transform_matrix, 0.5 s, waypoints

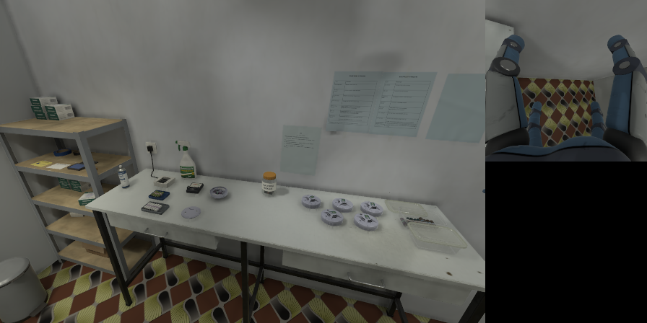R 358 -185 203, 72 -37 -58, -53 -84 -13, 150, tips 0 -86 147, 86 0 147, 0 86 147, -86 0 147. Base. Camera -605 606 693, 88 27 -40, 29 -96 -2
matrix: 0.439 -0.535 0.722 0.358 -0.405 -0.835 -0.372 -0.185 0.802 -0.129 -0.584 0.203; gripper: 0.150; thumb: 0.000 -0.086 0.147; index: 0.086 0.000 0.147; middle: 0.000 0.086 0.147; ring: -0.086 0.000 0.147
base: 0.000 0.000 0.000

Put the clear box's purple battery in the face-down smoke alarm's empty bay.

matrix: 0.439 -0.535 0.722 0.358 -0.405 -0.835 -0.373 -0.185 0.802 -0.129 -0.583 0.203
base: -0.003 0.039 0.000
